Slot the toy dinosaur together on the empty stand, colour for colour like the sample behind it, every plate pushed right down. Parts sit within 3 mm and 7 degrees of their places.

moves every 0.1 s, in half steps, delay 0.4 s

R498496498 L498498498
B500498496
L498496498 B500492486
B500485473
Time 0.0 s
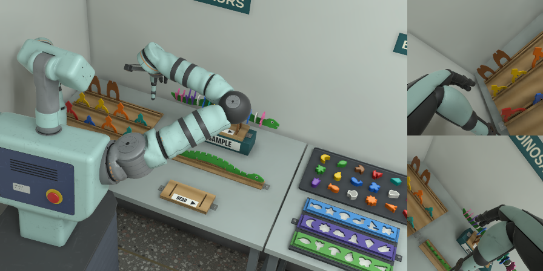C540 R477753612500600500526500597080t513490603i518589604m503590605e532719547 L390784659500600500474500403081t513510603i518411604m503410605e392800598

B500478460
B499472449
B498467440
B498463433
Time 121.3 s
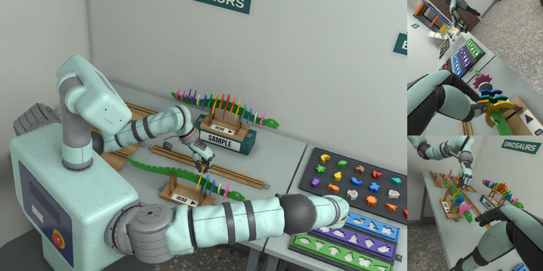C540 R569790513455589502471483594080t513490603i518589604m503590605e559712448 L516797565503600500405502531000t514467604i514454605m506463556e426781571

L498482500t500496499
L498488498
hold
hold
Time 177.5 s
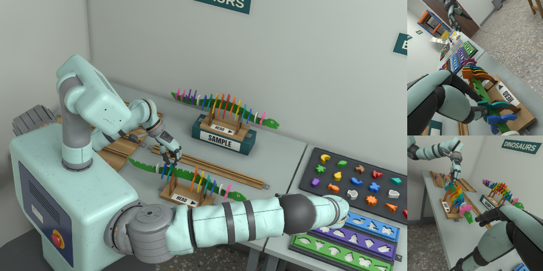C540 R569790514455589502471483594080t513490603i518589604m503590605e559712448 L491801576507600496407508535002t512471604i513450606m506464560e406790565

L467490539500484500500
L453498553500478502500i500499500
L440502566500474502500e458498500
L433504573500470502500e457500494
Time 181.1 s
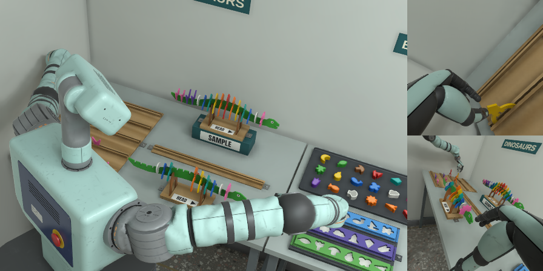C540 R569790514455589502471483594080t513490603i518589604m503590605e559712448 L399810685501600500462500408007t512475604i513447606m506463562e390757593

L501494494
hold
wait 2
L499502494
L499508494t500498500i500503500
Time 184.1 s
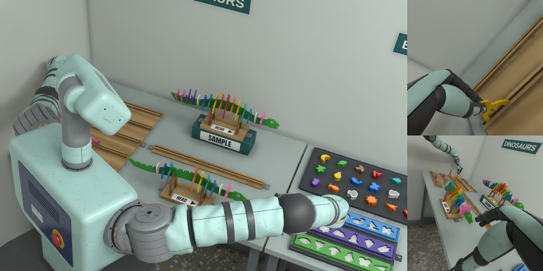C540 R569790514455589502471483594080t513490603i518589604m503590605e559712448 L399815685500600500461500408000t513467605i514454606m505463557e392757593

L547446441500522500500
L557448430500526500500
L563452425498530498500
L564456423498532498500
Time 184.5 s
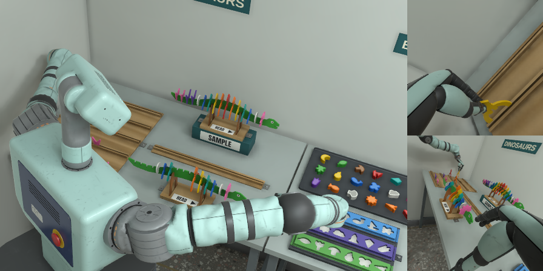C540 R568790514455589502471483594080t513490603i518589604m503590605e559712448 L402806681500600500457500410000t513466605i514454606m505463557e388762589

L566458423498532500500
L568462422498532498500
L568464420498532498500
L568466418498532500500e505510493
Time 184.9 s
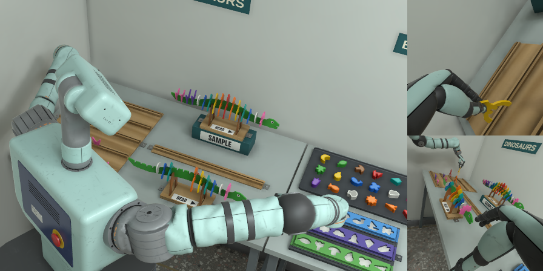C540 R569790514455589502471483594080t513490603i518589604m503590605e559712448 L414795667499600501440500420000t513466605i514454606m505463557e383771582

L570468420496534499500e510506499
L570472420496534499500e508502503
L570472420498532498500e509498505
L570474420498534498500e513496506
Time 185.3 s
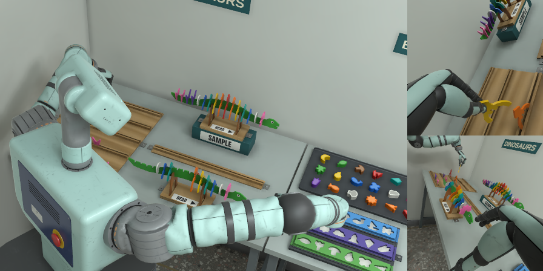C540 R569790514455589502471483594080t513490603i518589604m503590605e559712448 L431787647498600501421499439000t513466605i514454606m505463557e381776577

L570474418498534500500e519496510
L570476418498534500500e524496513
L570480418498534498500e528494514
L570482418498534498500e534494514
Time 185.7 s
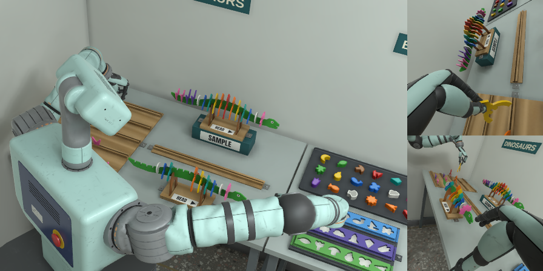C540 R569790514455589502471483594080t513490603i518589604m503590605e559712448 L447782630499600500408499461000t513466605i514454606m505463557e383776578

L572484418498534498500e542496515
L572486418498534498500e550498513
L570490418498534500500e556498511
L572494418498534500500e563500506
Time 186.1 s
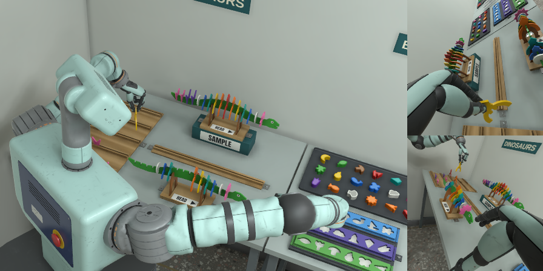C540 R569790514455589502471483594080t513490603i518589604m503590605e559712448 L460778614498600501402498482000t513466605i514454606m505463557e387775580

L572498418498532498500e566504499
L568506420498532498500e567510491
L565514425498530500500e566514483
L554524436498526500500e557520476
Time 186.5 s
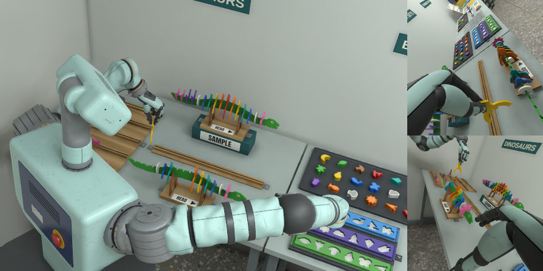C540 R569790514455589502471483594080t513490603i518589604m503590605e559712448 L476776596497600501400497507000t513466605i514454606m505463557e396774583

L540534452498520498500
L524542471500512498500
L510542483500506498500
L501534492
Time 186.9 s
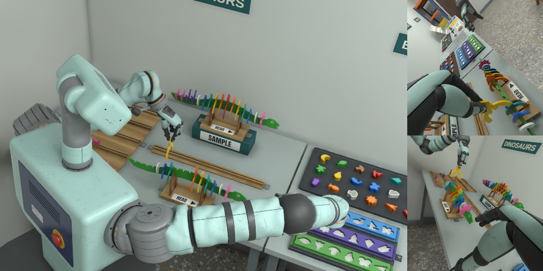C540 R569790514455589502471483594080t513490603i518589604m503590605e559712448 L491779579497600501405497530000t513466605i514454606m505463557e411776581

L498526498
L498512500
hold
hold
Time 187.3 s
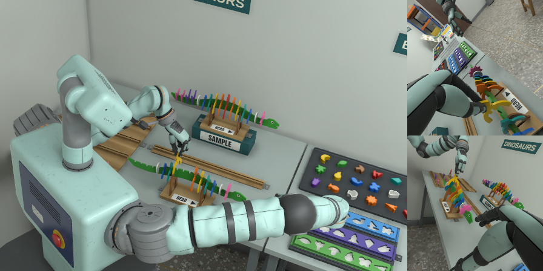C540 R569790513455589502471483594080t513490603i518589604m503590605e559712448 L496789573498600500408498538000t513466605i514454606m505463557e416782575

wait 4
L496498503
hold
hold
hold
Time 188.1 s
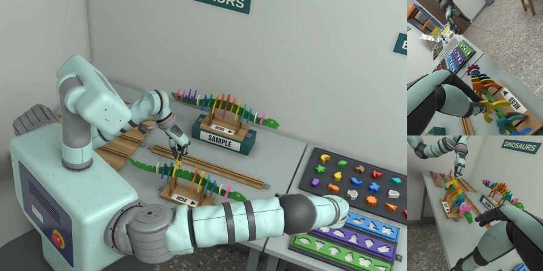C540 R569790514455589502471483594080t513490603i518589604m503590605e559712448 L496791574498600500408498538000t513466605i514454606m505463557e415784572

L496502499499500496500
L496506499499498494500
L498510498499498496500e499514480
L498514498e502514482
L498514498
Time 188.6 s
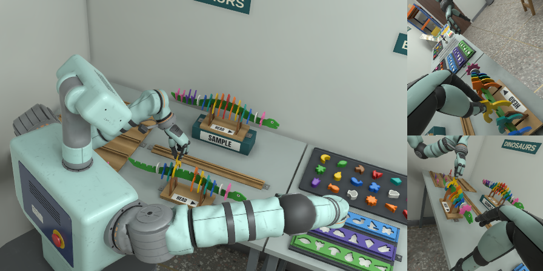C540 R569790514455589502471483594080t513490603i518589604m503590605e559712448 L496792574498600500408498538000t513466605i514454606m505463557e415784573

L498512500
L498508500
L498504500
hold
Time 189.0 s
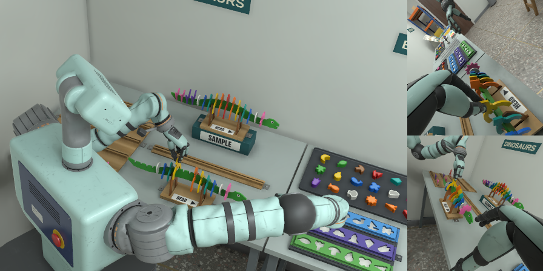C540 R569790513455589502471483594080t513490603i518589604m503590605e559712448 L496795574501600499407501537000t513466605i514454606m505463557e414787568

hold
hold
hold
hold
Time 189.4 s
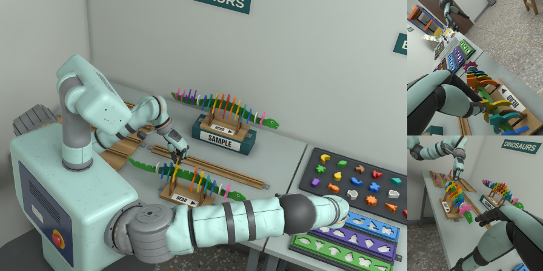C540 R569790514455589502471483594080t513490603i518589604m503590605e559712448 L496797574501600499407501537000t513466605i514454606m505463557e414788568

L498502498
L498506498500498500500
L498504498
L498502500
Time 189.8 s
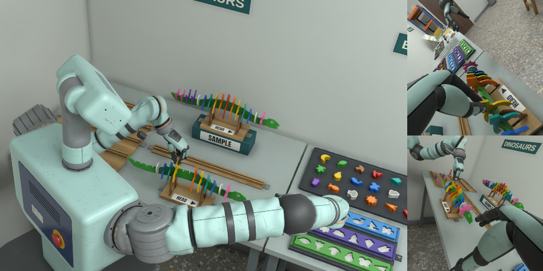C540 R569790513455589502471483594080t513490603i518589604m503590605e559712448 L496797574501600499407501537000t513466605i514454606m505463557e414788568

hold
hold
hold
L498498498498500500500t501496499i501504499
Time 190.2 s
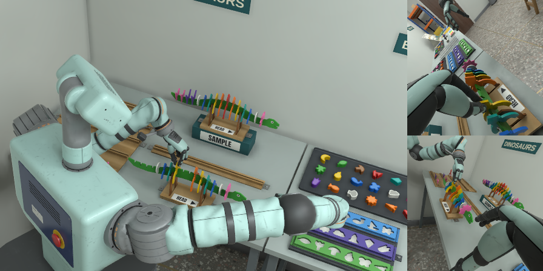C540 R569790513455589502471483594080t513490603i518589604m503590605e559712448 L496798574500600499407501536000t513466605i514454606m505463557e413789567

Lt500499500i500501500
Lt500501500i500499500
Lt500502500i500499500
Lt500503500i500498500
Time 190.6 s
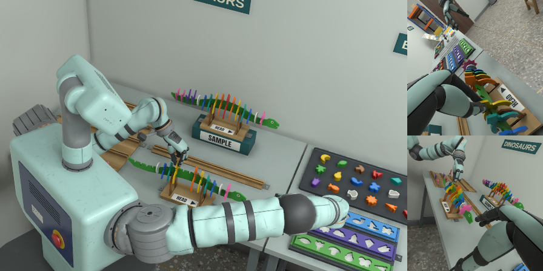C540 R569790513455589502471483594080t513490603i518589604m503590605e559712448 L496799574500600499407501536000t513466605i514454606m505463557e413789567

Lt500503500i499496500
Lt500505499i498491499m500500502
Lt500503499i498490499m500500504
Li499496499m500500504
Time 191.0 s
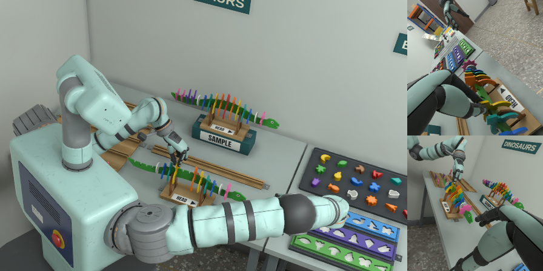C540 R569790513455589502471483594080t513490603i518589604m503590605e559712448 L496799574500600498407501536000t512469606i514455606m505463557e413788567

Lt500500499i500499500m500500502
L498488500t500499500i500502500m500500502
L498472500
L496466501
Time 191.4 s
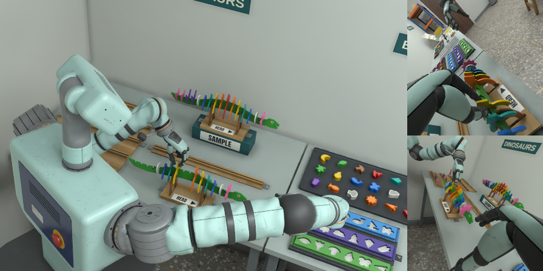C540 R569790514455589502471483594080t513490603i518589604m503590605e559712448 L496799574500600498407501536005t512473605i513448605m506464559e413789567

L494468503500498500500
L485474512500492500500t500502500i500498500e497494508
L475486526500484500500
L461496540500476500500
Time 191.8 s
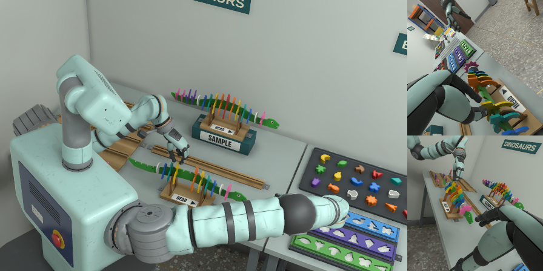C540 R569790514455589502471483594080t513490603i518589604m503590605e559712448 L496795574500600499407501536004t512472605i513449605m506464562e414787569

L450502551500468500500
L443506560500464500500e453508492
L442508562502462500500e456510488
L442508562502462500500e458506487
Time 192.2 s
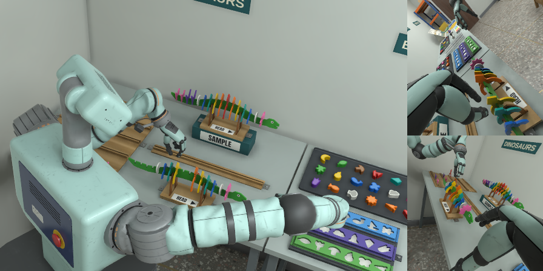C540 R569790513455589502471483594080t513490603i518589604m503590605e559712448 L492791578500600499404501528006t512474605i513448605m506463562e412786571

L442508562500462500500e460504489
L444510562500462502500e466504488
L443510560500462502500e470504490
L441510560502462502500e472504490
